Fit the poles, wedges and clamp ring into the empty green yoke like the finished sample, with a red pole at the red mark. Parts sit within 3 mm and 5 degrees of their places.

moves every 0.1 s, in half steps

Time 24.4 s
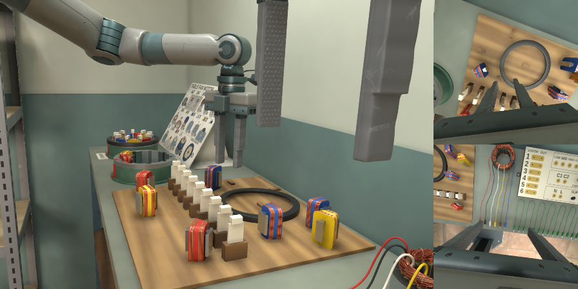C512 R518515323500600500536500407128e521457239 L511558456499600500573500432044e431486485

L620500401501524498500
L622500402500524497500
L622500402500522497500
L620500404500522497500
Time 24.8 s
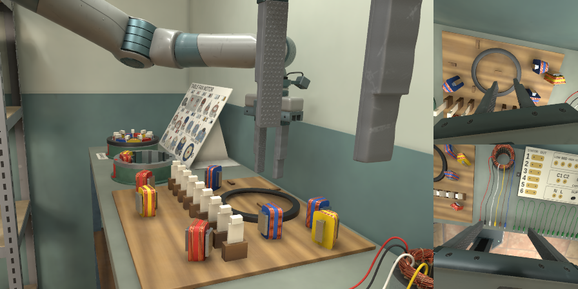C512 R518515323500600500536500407128e521457238 L532559439499600499563500422044e453487469

L616500405501520498500e612480375
L601500419501516498500e596476382
L580498436502512497500
L547498463
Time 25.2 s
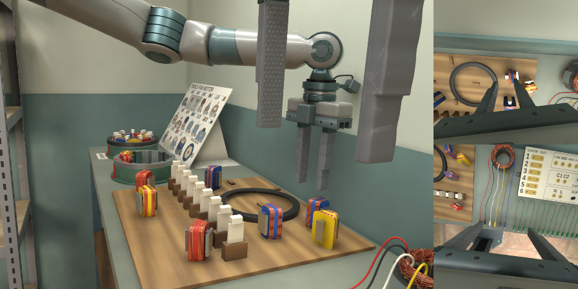C512 R518515323500600500536500407128e521457239 L551559423499600500554501416044e470484449

L519498485500504497500
hold
hold
hold
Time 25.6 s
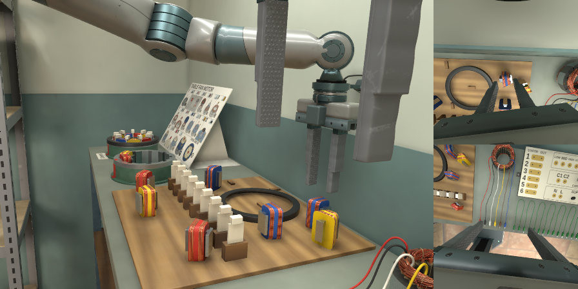C512 R518515323500600500536500407128e521457239 L554559422500600500552500415044e472483445

L498516499
L497532498501500498500
L495540496
L496536499
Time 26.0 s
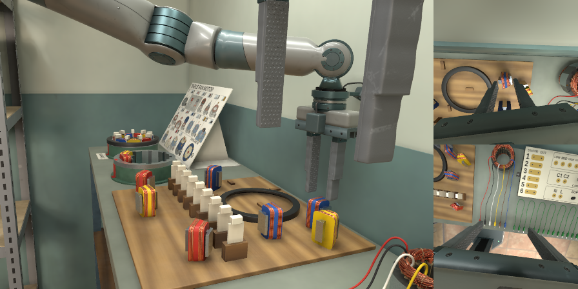C512 R518515323500600500536500407128e521457238 L554564421500600500552500415044e472485444

L496524502
L496514502498500499460
L497504500498500499460
L497500500500500500473
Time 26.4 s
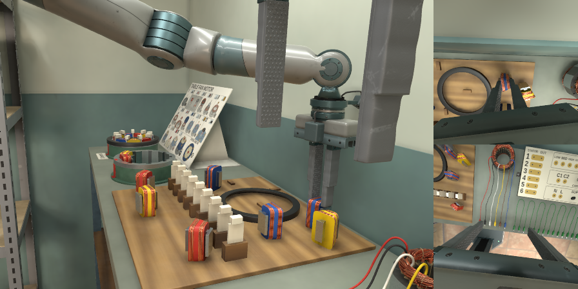C512 R518515323500600500536500407128e521457238 L554567421500600500552500415024e472487443

hold
L497496500
L497482500
L495462504
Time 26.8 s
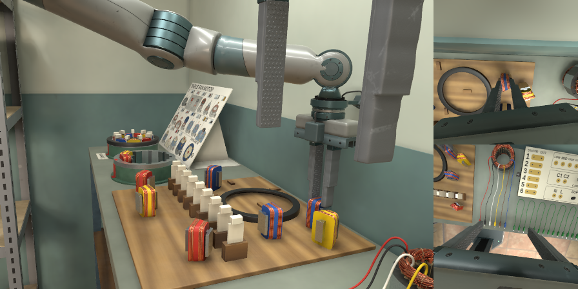C512 R518515323500600500536500407128e521457238 L554567421500600500552500415024e472487443

L482432517
L461414533
L436412557e453470593
L415424573e438472606
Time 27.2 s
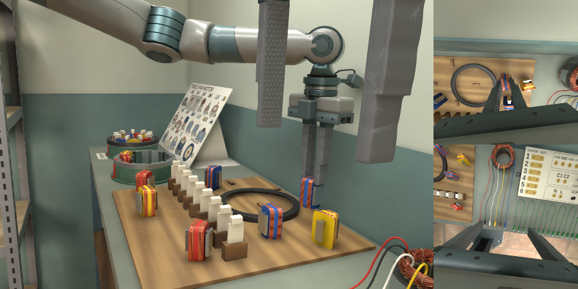C512 R518515323500600500536501407128e521457238 L550557424500600501552500415024e467483453

L400446590499498502500
L390468597499496502500
L383482602499496502500
L383486602
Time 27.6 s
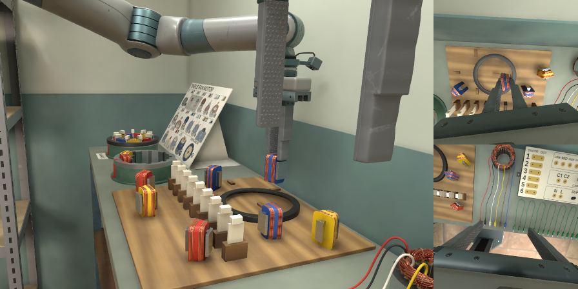C512 R518515323500600500536500407128e521457238 L531548441501600500554500416024e451481473

L382486603500496500500
L382486603e386486581
L383486602499496502500e384480575
L383486602499496502500e385476567
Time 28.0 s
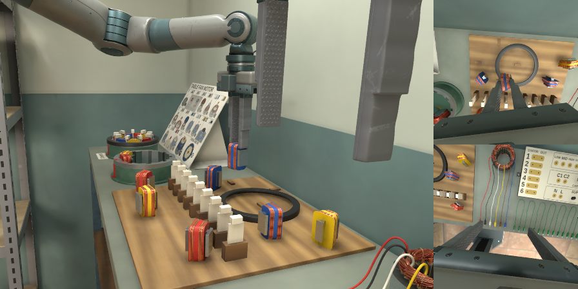C512 R518515323500600500536500407128e521457238 L511546459501600500555499417024e430480489

L386486601e383476559
L386486601502496501500e381472552
L384488600e383470543
L386490599502496501500e381468537
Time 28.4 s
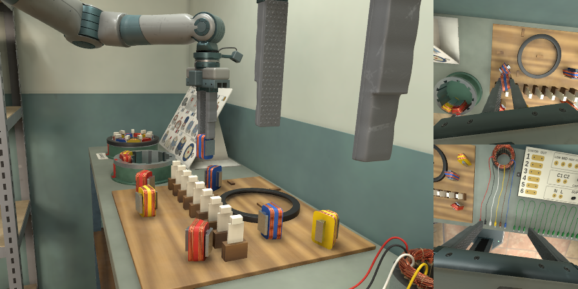C512 R518515323500600500536500407128e521457238 L491545477501600500557500418024e408475499

L386494599500496500500e383462531
L384500600
L384504600499496502500
L386508599500496503500
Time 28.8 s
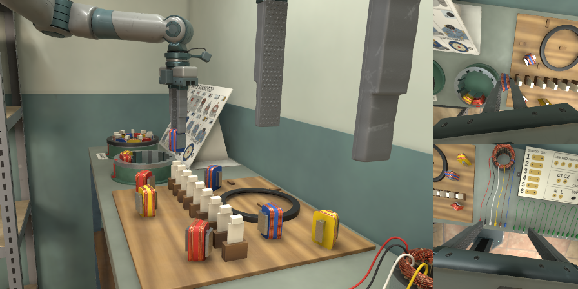C512 R518515323500600500536500407128e521457238 L471545495501600500559499419024e387468503

L388510598502496501500
L388512598
L386512599502496501500
L388510595
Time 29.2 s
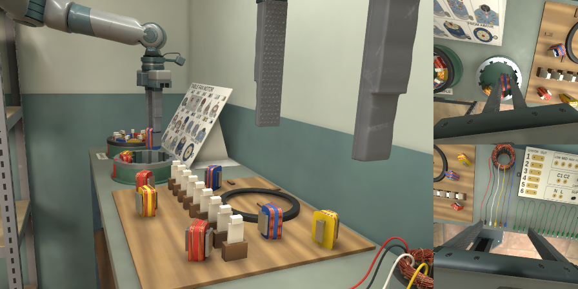C512 R518515323500600500536500407128e521457238 L452548512500600500560500420024e369461504

L403508582
L425506564
L455502536
hold
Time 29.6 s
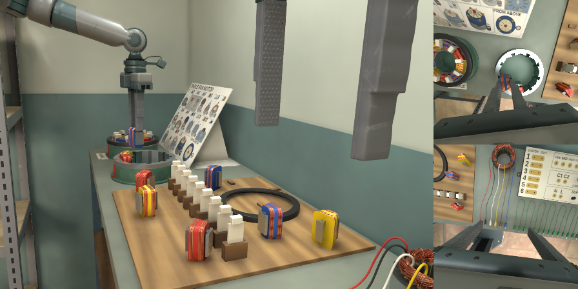C512 R518515323500600500536500407128e521457238 L438550525500600500561500421024e360456503

hold
L498494499
L500494497501500498500
hold
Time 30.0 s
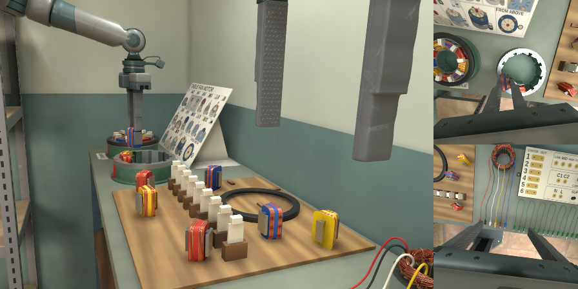C512 R518515323500600500536500407128e521457238 L437550525500600500561500421024e360456503

hold
L500512497
L500528497
L500540497
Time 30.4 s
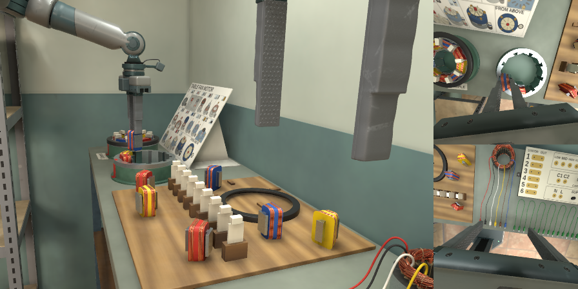C512 R518515323500600500536500407128e521457238 L437554525500600500561500421024e360457503

L500542497
L500542497500500500500
L498546496
L497544498
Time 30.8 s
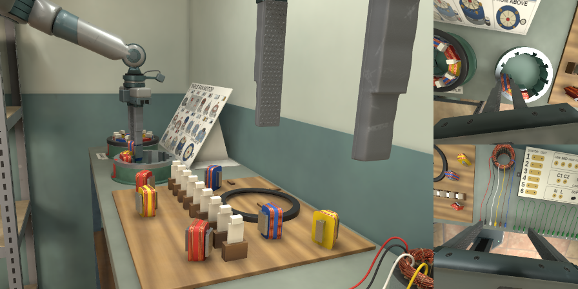C512 R518515323500600500536500407128e521457238 L437562525500600500561500421024e362460503

L498540499
L498530499
L497520498
hold
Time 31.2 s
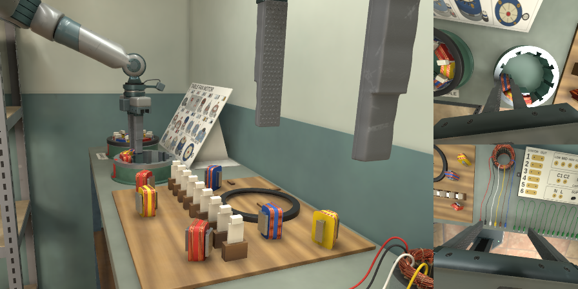C512 R518515323500600500536500407128e521457238 L437568525500600500561500421024e364463503

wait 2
L498498499
hold
L500500497500500500513
hold
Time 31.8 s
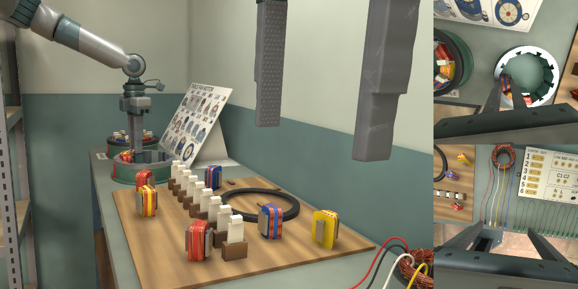C512 R518515323500600500536500407128e521457239 L437568525500600500561500421024e364463503

hold
hold
L498494499
L497476498
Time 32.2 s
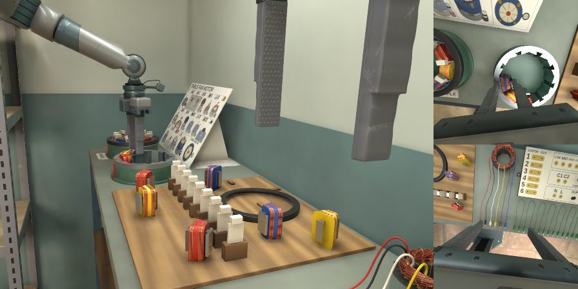C512 R518515323500600500536500407128e521457239 L437569525500600500561500421037e364463503

L501454493500498500500
L509442466500492500500
L520444432500486500507
L528458398500478500500
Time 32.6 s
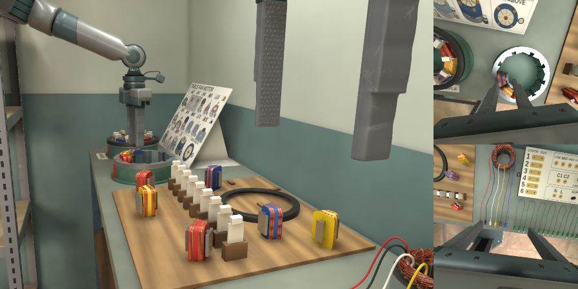C512 R518515323500600500536500407128e521457239 L439561521500600500564500423038e362460503

L534472377500472500500
L540486367500466500500e530514503
L541498362499464502500
L542504361499462502500
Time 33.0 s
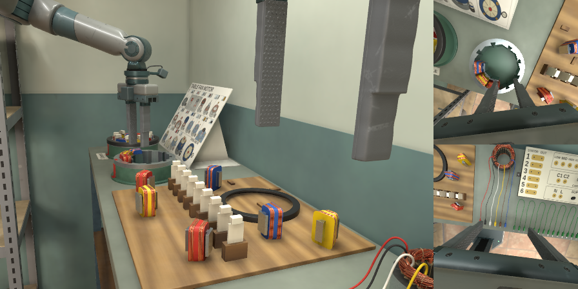C512 R518515323500600500536500407128e521457239 L445557499500600501577500436044e365461503

L539506358497462500500
L541506359498462499500
L539504365498466499500
L534504385500472500500
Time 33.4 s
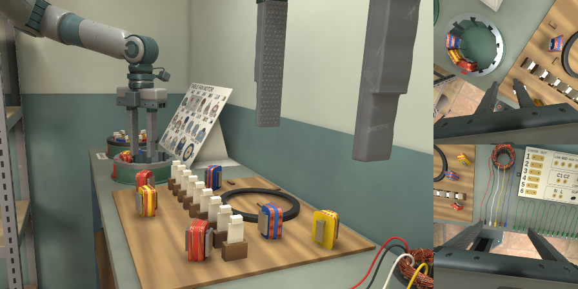C512 R518515323500600500536500407128e521457239 L453559475500600500589500455044e375470503

L525502408500480500500
L514502445500488500500
L505500474
hold
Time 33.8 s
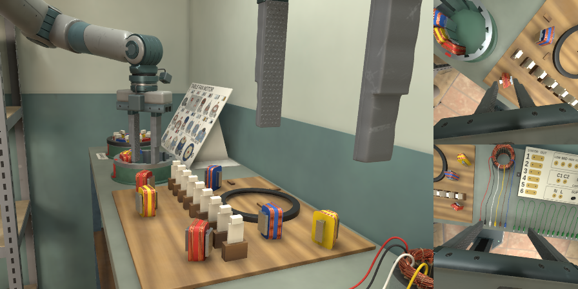C512 R518515323500600500536500407128e521457239 L456559463500600501593500464044e382476501

hold
hold
L498516496498500499500
L498532493
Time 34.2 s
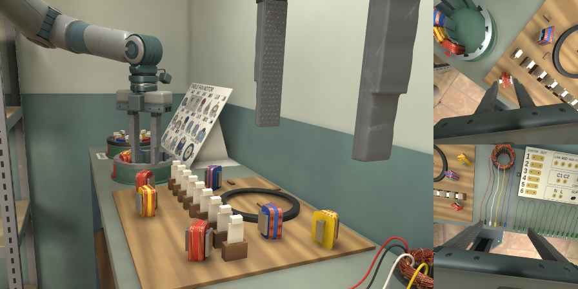C512 R518515323500600500536500407128e521457239 L456560463500600500593500464044e382476501

L496542492
L496538495
L498526499
L498514499500500500460
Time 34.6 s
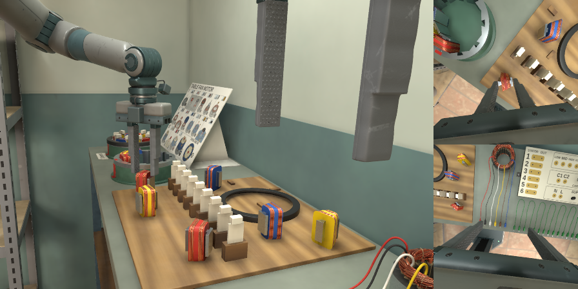C512 R518515323500600500536500407128e521457239 L456566462500600500593500464044e383479500

L498504499500500500460
L500500497500500500460
L498498499500500500490
L498496499500500500490
